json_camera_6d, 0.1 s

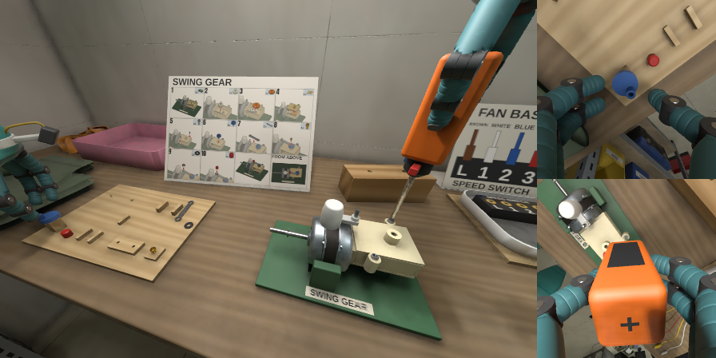R 194 -75 196, 0 83 55, 75 -37 55, 35, tips 0 -25 144, 12 27 146, -12 27 146. L -426 46 328, 0 85 53, 52 45 -73, 40, tips 0 29 145, 12 -28 147, -12 -28 146. Base. Head 5 32. Camera 288, 0 -85 -53
{"right": {"position": [0.194, -0.075, 0.196], "rotation": [-0.664, -0.414, 0.623, 0.748, -0.366, 0.554], "gripper": 0.035, "thumb": [0.000, -0.025, 0.144], "index": [0.012, 0.027, 0.146], "middle": [-0.012, 0.027, 0.146]}, "left": {"position": [-0.426, 0.046, 0.328], "rotation": [0.856, -0.273, 0.440, 0.517, 0.453, -0.726], "gripper": 0.040, "thumb": [0.000, 0.029, 0.145], "index": [0.012, -0.028, 0.147], "middle": [-0.012, -0.028, 0.146]}, "base": [0.000, 0.000, 0.000], "head": [0.094, 0.560]}

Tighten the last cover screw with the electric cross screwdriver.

{"right": {"position": [0.194, -0.075, 0.196], "rotation": [-0.773, -0.354, 0.527, 0.635, -0.424, 0.646], "gripper": 0.021, "thumb": [0.000, 0.004, 0.132], "index": [0.012, 0.002, 0.137], "middle": [-0.012, 0.002, 0.138]}, "left": {"position": [-0.426, 0.046, 0.328], "rotation": [0.856, -0.272, 0.440, 0.517, 0.453, -0.726], "gripper": 0.040, "thumb": [0.000, 0.029, 0.145], "index": [0.012, -0.028, 0.147], "middle": [-0.012, -0.028, 0.146]}, "base": [0.000, 0.000, 0.000], "head": [0.092, 0.559]}
